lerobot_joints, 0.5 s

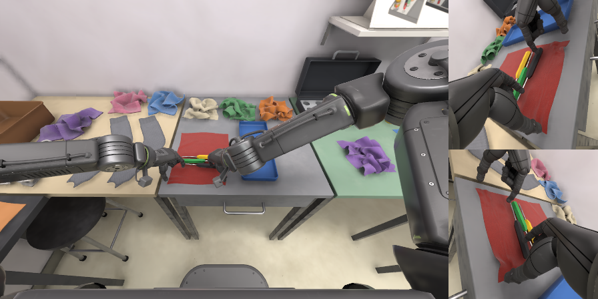R joints 112 21 -125 125 45 -46 89, 423 23 821, 2 1 -100, 78 63 2, 39, tips 13 4 106, 13 73 107, 5 37 61, -8 34 55, -18 33 50. L joints 107 67 -123 133 59 -39 39, 424 167 821, 2 -2 -100, -75 66 -2, 39, tips 12 -4 106, 13 -74 107, 5 -37 62, -8 -34 54, -18 -33 50. Torso joints 601. Base. Head 0 49. Camera 131 1 1268, 66 0 -75, 0 -100 0
{"right_j1.pos": 111.5, "right_j2.pos": 20.7, "right_j3.pos": -124.8, "right_j4.pos": 124.7, "right_j5.pos": 45.3, "right_j6.pos": -45.7, "right_j7.pos": 88.9, "right_grip.pos": 48, "right_thumb_x.pos": 12.8, "right_thumb_y.pos": 3.6, "right_thumb_z.pos": 106.0, "right_index_x.pos": 12.9, "right_index_y.pos": 73.5, "right_index_z.pos": 107.1, "right_middle_x.pos": 5.4, "right_middle_y.pos": 36.6, "right_middle_z.pos": 61.3, "right_ring_x.pos": -8.5, "right_ring_y.pos": 33.6, "right_ring_z.pos": 54.7, "right_little_x.pos": -18.1, "right_little_y.pos": 32.7, "right_little_z.pos": 49.6, "left_j1.pos": 107.0, "left_j2.pos": 66.5, "left_j3.pos": -123.3, "left_j4.pos": 132.9, "left_j5.pos": 58.8, "left_j6.pos": -39.2, "left_j7.pos": 38.5, "left_grip.pos": 48, "left_thumb_x.pos": 12.3, "left_thumb_y.pos": -3.9, "left_thumb_z.pos": 105.8, "left_index_x.pos": 12.8, "left_index_y.pos": -73.8, "left_index_z.pos": 106.8, "left_middle_x.pos": 5.0, "left_middle_y.pos": -37.0, "left_middle_z.pos": 61.7, "left_ring_x.pos": -8.2, "left_ring_y.pos": -33.9, "left_ring_z.pos": 54.4, "left_little_x.pos": -18.2, "left_little_y.pos": -32.8, "left_little_z.pos": 49.6, "t1.pos": 600.6, "forward.pos": 0.0, "left.pos": 0.0, "turn_left.pos": 0.0, "pan.pos": 0.0, "tilt.pos": 48.8}

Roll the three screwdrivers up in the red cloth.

{"right_j1.pos": 110.7, "right_j2.pos": 20.5, "right_j3.pos": -124.8, "right_j4.pos": 124.4, "right_j5.pos": 44.5, "right_j6.pos": -46.0, "right_j7.pos": 89.2, "right_grip.pos": 48, "right_thumb_x.pos": 13.0, "right_thumb_y.pos": 5.4, "right_thumb_z.pos": 104.7, "right_index_x.pos": 12.8, "right_index_y.pos": 73.0, "right_index_z.pos": 105.5, "right_middle_x.pos": 5.4, "right_middle_y.pos": 36.6, "right_middle_z.pos": 63.0, "right_ring_x.pos": -8.5, "right_ring_y.pos": 34.1, "right_ring_z.pos": 56.0, "right_little_x.pos": -18.0, "right_little_y.pos": 32.7, "right_little_z.pos": 50.4, "left_j1.pos": 106.2, "left_j2.pos": 66.4, "left_j3.pos": -123.4, "left_j4.pos": 132.7, "left_j5.pos": 57.8, "left_j6.pos": -38.9, "left_j7.pos": 39.0, "left_grip.pos": 46, "left_thumb_x.pos": 12.5, "left_thumb_y.pos": -6.2, "left_thumb_z.pos": 104.8, "left_index_x.pos": 12.8, "left_index_y.pos": -71.9, "left_index_z.pos": 105.6, "left_middle_x.pos": 5.0, "left_middle_y.pos": -35.9, "left_middle_z.pos": 62.6, "left_ring_x.pos": -8.2, "left_ring_y.pos": -34.0, "left_ring_z.pos": 55.6, "left_little_x.pos": -18.1, "left_little_y.pos": -32.8, "left_little_z.pos": 50.4, "t1.pos": 600.6, "forward.pos": -0.2, "left.pos": 0.1, "turn_left.pos": 0.0, "pan.pos": 0.0, "tilt.pos": 48.8}
